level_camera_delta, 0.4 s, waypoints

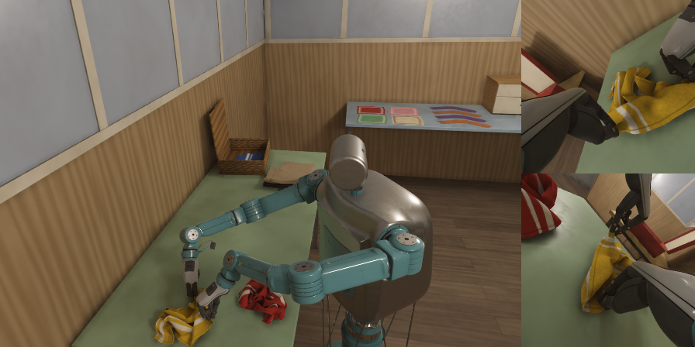R -283 1026 1116, -1 100 -1, 1 -1 -100, 0, tips 13 47 123, 21 46 124, 4 46 125. L -199 973 953, 1 100 0, 89 -1 45, 0, tips 15 -39 125, 17 -53 126, 6 -45 63. Base. Camera 1040, -1 43 90, 100 3 0

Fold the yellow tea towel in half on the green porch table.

R500495502501505500500t507534479i497479488m501488493 L500500500500500500501t505462478i508540475m500500500
